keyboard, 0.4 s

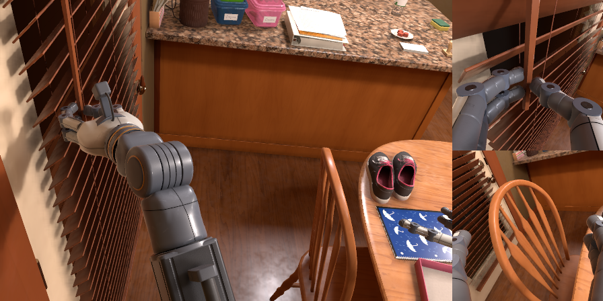R 519 617 550, -47 29 83, 88 22 42, 126, tips 0 -75 146, 12 74 147, -12 74 147. L -192 406 536, -61 26 75, 77 0 63, 4, tips 0 11 145, 12 -10 147, -12 -10 146. Camera 1705, 8 65 76, 99 -12 0

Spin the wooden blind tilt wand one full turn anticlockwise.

L> d1 w2 q17 x4 thumb 0 1 1
